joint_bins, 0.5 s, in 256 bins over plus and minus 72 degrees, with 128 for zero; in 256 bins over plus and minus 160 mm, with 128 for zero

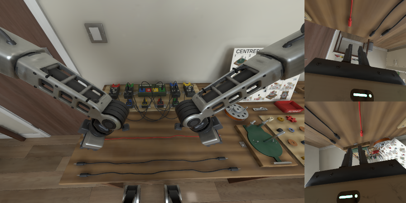R joints 108 23 -133 129 88 -96 11, 293 -247 90, 3 -70 -71, 100 2 2, 18. L joints 108 23 -131 132 91 -97 17, 275 243 101, 0 70 -71, -100 -5 -5, 18. Torso joints 413. Base. Head 0 47. Camera 120 0 466, 68 0 -73, 0 -100 0

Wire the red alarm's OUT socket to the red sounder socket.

111 116 121 134 123 126 153 43 109 113 117 131 121 131 149 43 127 128 128 128 128 128
